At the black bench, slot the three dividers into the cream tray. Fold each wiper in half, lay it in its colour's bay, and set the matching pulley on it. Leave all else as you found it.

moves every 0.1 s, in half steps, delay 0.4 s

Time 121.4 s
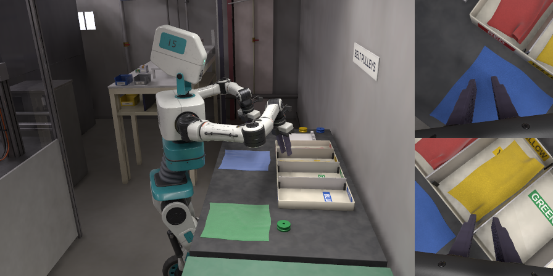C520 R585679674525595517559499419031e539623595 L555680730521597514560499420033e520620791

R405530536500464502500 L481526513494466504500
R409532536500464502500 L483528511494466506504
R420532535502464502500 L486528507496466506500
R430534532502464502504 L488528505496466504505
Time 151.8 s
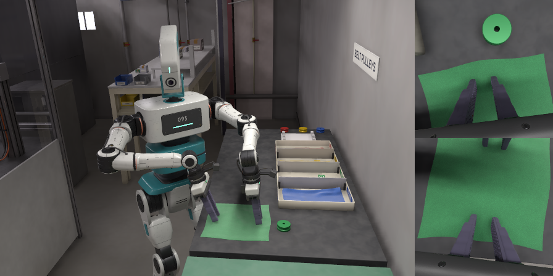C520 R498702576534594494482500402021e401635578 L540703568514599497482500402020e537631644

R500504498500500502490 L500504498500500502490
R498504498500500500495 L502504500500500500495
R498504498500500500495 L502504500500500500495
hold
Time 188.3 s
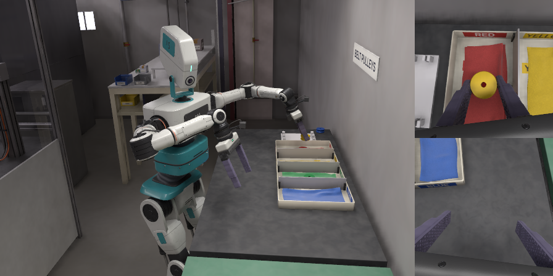C520 R527665584536592485461500408128e438615558 L623681724541591502503501400049e554628785

L488500437498510500500
L490500445498510500500
R500500500 L493510451500508500500e514496469
L495524458500506500500
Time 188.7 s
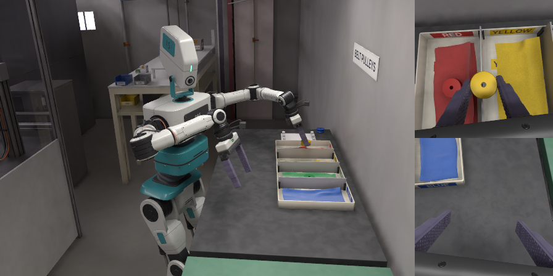C520 R527665584536592485461500408128e438615558 L619681705540591498494500400049e561627774

L496536466500506500500
L496544476
L499546490
L498544496
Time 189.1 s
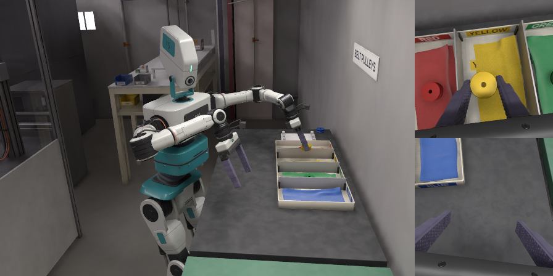C520 R527665584536592485461500408128e438615558 L617682692540591495488500401049e565627766

L500540500
L500536500
L500528500
L498520502500502500500
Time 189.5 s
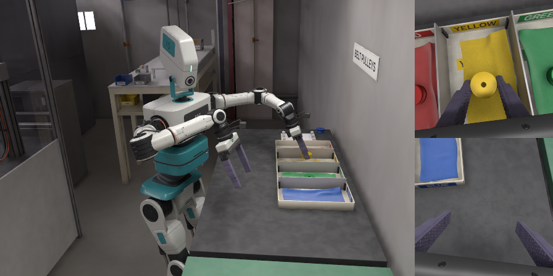C520 R527665584536592485461500408128e438615558 L616691687540591494485500401049e567630762

L500508500
L500502500
hold
hold
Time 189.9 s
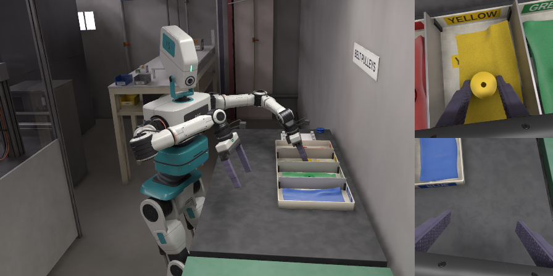C520 R527665584536592485461500408128e438615558 L616699687540591494485500401049e567633762

hold
L500500500500500500514
hold
hold
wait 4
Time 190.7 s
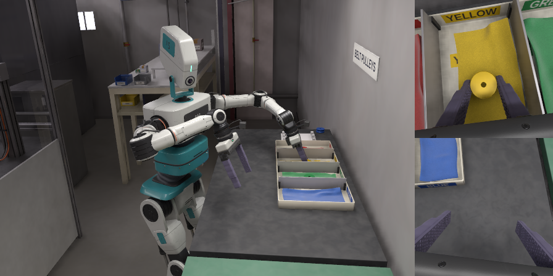C520 R527665584536592485461500408128e438615558 L616701687540591494484500401049e567634762

hold
L500476500
L500452500
L500442500
L500442502
L503442514e495474510
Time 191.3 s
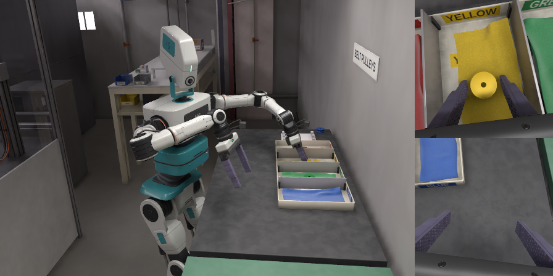C520 R527665584536592485461500408128e438615558 L616701687540591494484500401063e567634762

L504446528500498500500e491474521
L508466539500494498500
L511490547502492496500
L516500555500490496500
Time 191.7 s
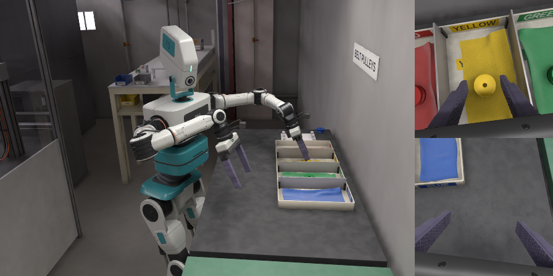C520 R527665584536592485461500408128e438615558 L616689687540591494484500401063e567630763

L518502563500490496500
L522500570500490494500
L525500574500490494503
L529500578502490496500
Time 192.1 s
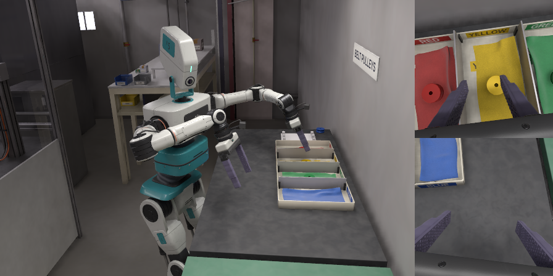C520 R527665584536592485461500408128e438615558 L618681695542591495488501401063e564627768

L533500582502490496500
L535500586500490494500
L536500591500490494500
L538500593500490496500
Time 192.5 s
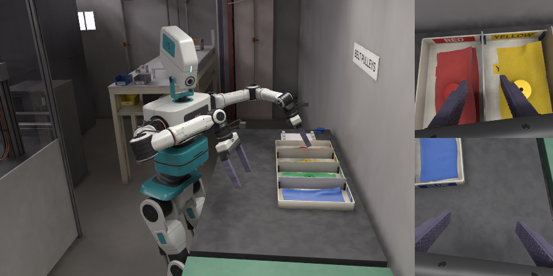C520 R527665584536592485461500408128e438615558 L623682710546589499495501400063e559628778

L540502595500488496500
L540502595502488494500
L540500595502490494500
L540500595500490494500
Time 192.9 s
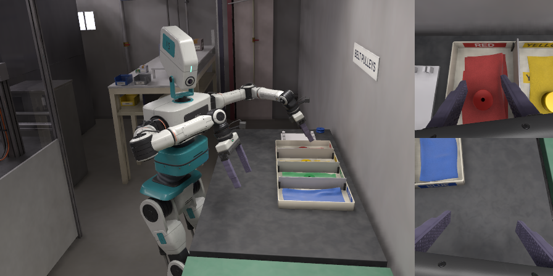C520 R527665584536592485461500408128e438615558 L630681729549587503503501400066e553629787

L542500595500490494500
L542502593500490494500e489496509
L540502591500490494500e494496506
L539502587502490494500e498498502
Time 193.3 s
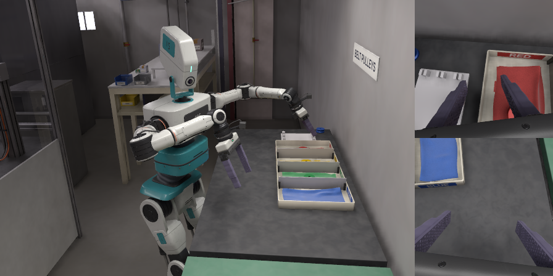C520 R527665584536592485461500408128e438615558 L639682749551586507511502401066e547630792

L537502583502490494503e502502498
L537502577500490494500e506502494
L535502572500490494500e508500493
L532502568502490494500e510500493
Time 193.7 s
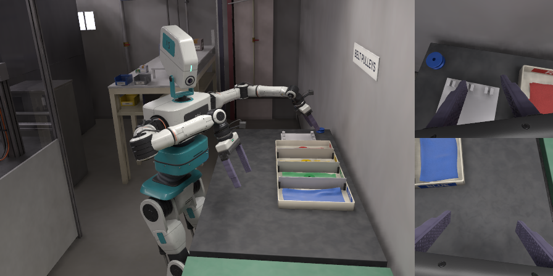C520 R527665584536592485461500408128e438615558 L649682770554584511519501402066e545629795

L530504562502488494500e513502489
L529504554500488494500e515502489
L525506548500490494500e515502487
L523516542502492494500e515504485
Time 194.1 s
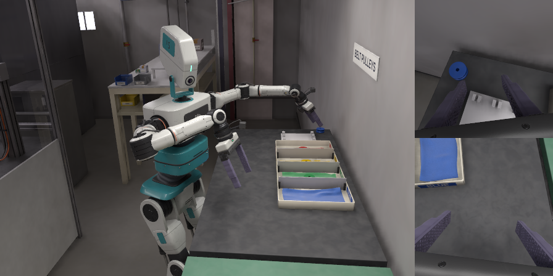C520 R527665584536592485461500408128e438615558 L657683787556582515526500403069e546630793

L520530537502494496500
L518542529502496498500
L515550521502496498500
L509548511
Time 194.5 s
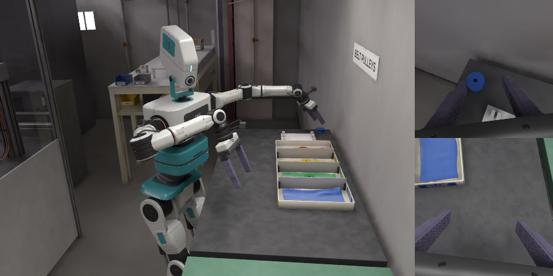C520 R527665584536592485461500408128e438615558 L663684800557579520534500406069e549630790

L506540506
L504536502
L502532500
L502518500
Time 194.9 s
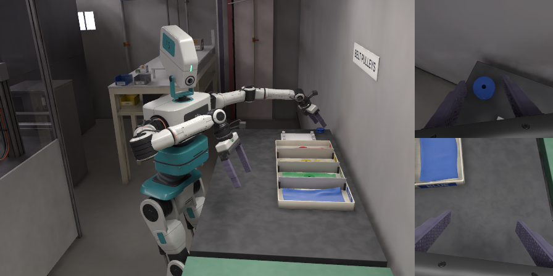C520 R527665584536592485461500408128e438615558 L667692806558578523537500407069e553632786

L500506502
hold
hold
L500500500500500500471
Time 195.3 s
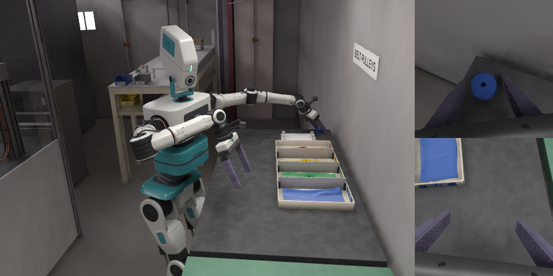C520 R527665584536592485461500408128e438615558 L668701807558578524538500407069e555635783

hold
hold
hold
hold
hold
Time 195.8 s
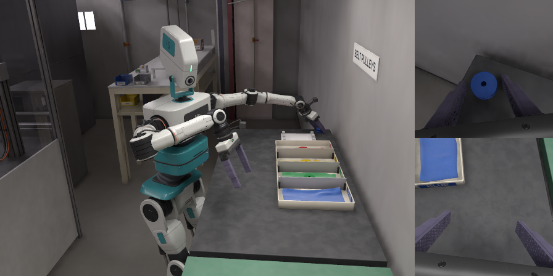C520 R527665584536592485461500408128e438615558 L668702807558578524537500407069e555636783

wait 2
L500480500
L498460500
L496452498
L494452494
L487448481500502500500
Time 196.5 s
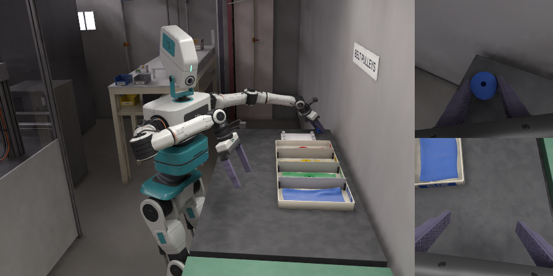C520 R527665584536592485461500408128e438615558 L668701807558578524537500407049e555636783

L478446469500506500500
L471452450500508500500
L468464438498506500500
L470480434498508500500
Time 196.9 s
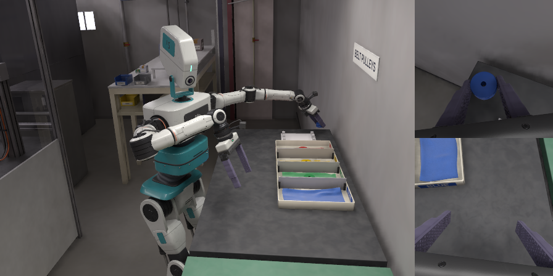C520 R527665584536592485461500408128e438615558 L667691806558578524537501407049e553633786

L472494432500510500500
L473498428500510502500
L473498424500510502500
L471500420500510500500
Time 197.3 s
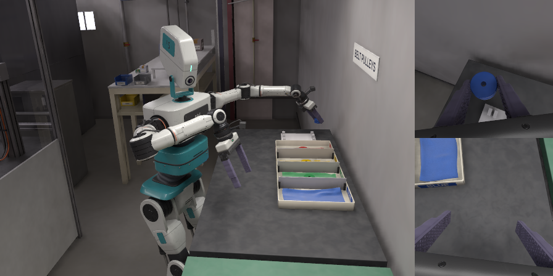C520 R527665584536592485461500408128e438615558 L661681795560577521533500406049e547630793

L471500418500510500500
L469498416498510502500
L470498412498510502500
L470498408500510500500
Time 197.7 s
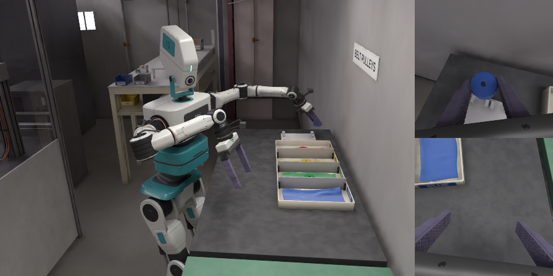C520 R527665584536592485461500408128e438615558 L654681779561577517526501403049e544630796

L470498406500510500500
Re498500500 L468498404500510500500e519494483
L468498402500510500500
L468498400500510500500
